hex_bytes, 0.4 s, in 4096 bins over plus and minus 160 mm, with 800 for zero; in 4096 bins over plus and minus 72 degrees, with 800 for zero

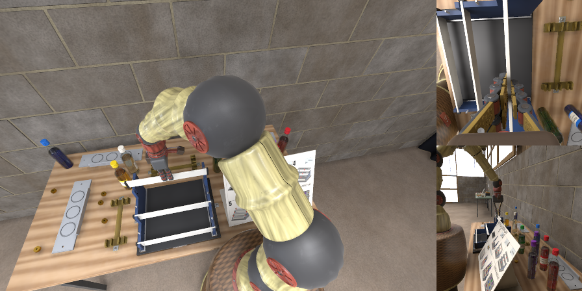R -213 728 432, 0 100 2, -19 -2 98, 4. Base. Camera 1722, 0 77 64, 100 0 0

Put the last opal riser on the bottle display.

7FD7EB844802809800FFE800800800
